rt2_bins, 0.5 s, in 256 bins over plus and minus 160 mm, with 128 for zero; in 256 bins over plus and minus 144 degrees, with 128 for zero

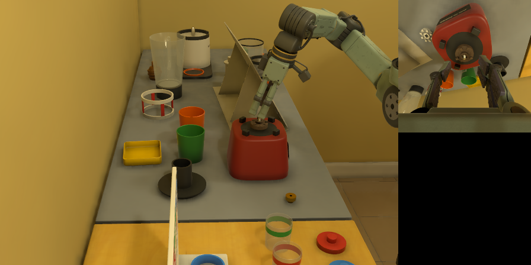R 602 -11 188, 30 -5 -95, 18 98 0, 58. Base. Camera 563 1190 700, 15 -88 -45, -99 -17 0

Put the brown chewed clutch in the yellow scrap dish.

0 128 128 100 128 128 128 132 128 128 128
